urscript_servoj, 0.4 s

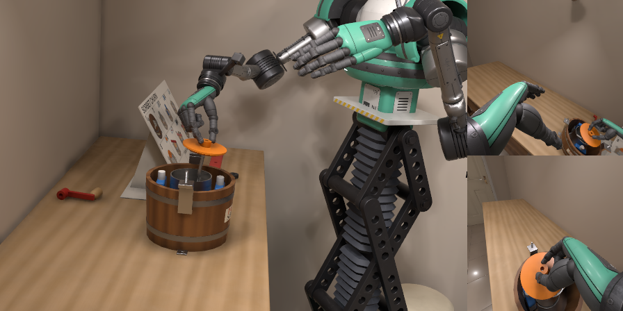R joints 49 12 -53 79 48 -51 40, 548 115 250, -11 53 -84, 95 30 7, 11, tips 16 27 124, 16 60 125, 6 45 62, -10 43 56, -22 42 51. L joints 13 43 39 113 72 -88 41, 439 411 488, 36 -68 -63, -91 -42 -6, 96, tips 15 12 123, 21 -106 124, 4 -106 125, -13 -107 122, -28 -104 102. Torso joints 444. Base. Camera 1021 1459 645, -36 -89 -29, -93 35 8
servoj([0.8573, 0.2131, -0.9334, 1.3731, 0.8342, -0.8913, 0.7014]) # right
rq_move(225) # right
set_thumb([0.016, 0.027, 0.124]) # right
set_index([0.016, 0.060, 0.125]) # right
set_middle([0.006, 0.045, 0.062]) # right
set_ring([-0.010, 0.043, 0.056]) # right
set_little([-0.022, 0.042, 0.051]) # right
servoj([0.2228, 0.7482, 0.6760, 1.9709, 1.2597, -1.5412, 0.7223]) # left
rq_move(0) # left
set_thumb([0.015, 0.012, 0.123]) # left
set_index([0.021, -0.106, 0.124]) # left
set_middle([0.004, -0.106, 0.125]) # left
set_ring([-0.013, -0.107, 0.122]) # left
set_little([-0.028, -0.104, 0.102]) # left
set_torso([0.444])
set_base([0.000, 0.000, 0.0000])

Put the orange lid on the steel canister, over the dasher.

servoj([0.8485, 0.1989, -0.9277, 1.2978, 0.8849, -0.8546, 0.6403]) # right
rq_move(255) # right
set_thumb([0.017, 0.040, 0.121]) # right
set_index([0.018, 0.048, 0.121]) # right
set_middle([0.006, 0.045, 0.063]) # right
set_base([0.000, 0.000, 0.0001])
